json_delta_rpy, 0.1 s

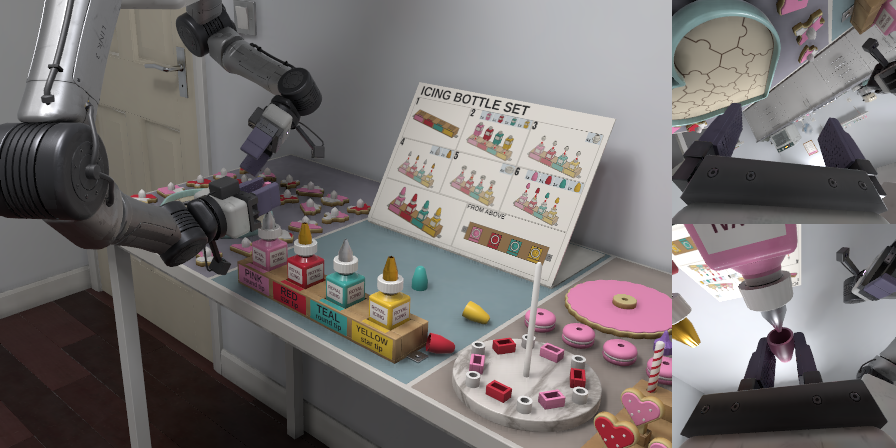R 181 -85 166, 65 75 11, -75 66 0, 26. L 114 181 140, -50 -59 -64, 19 -79 59, 94. Base. Camera 363 -1196 570, -6 92 -38, 100 6 0

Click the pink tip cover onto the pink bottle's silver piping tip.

{"right": {"position": {"x": -0.2, "y": 0.1, "z": -6.0}, "rotation": {"roll": 0.0, "pitch": 0.0, "yaw": -0.5}, "grip": 0.18}}
